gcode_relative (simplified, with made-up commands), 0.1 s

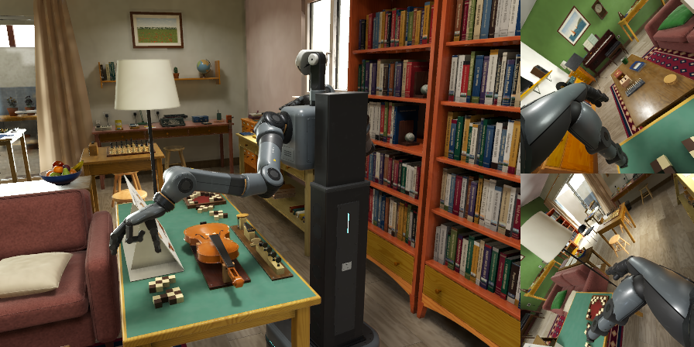R 518 -130 461, -11 94 -32, 95 0 -30, 96, tips 17 -13 122, 29 106 124, 6 107 125, -18 107 121. L -263 811 186, -11 19 -97, -8 -98 -19, 96, tips 16 12 122, 29 -105 124, 6 -106 125, -13 -40 67. Camera -1361 962 661, 87 -43 -25, -45 -89 -2

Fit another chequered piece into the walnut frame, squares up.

T2 G91 G1 X-2.8 Y-10.6 Z-21.1 A-2.1 B-1.7 C0.2 S96.0
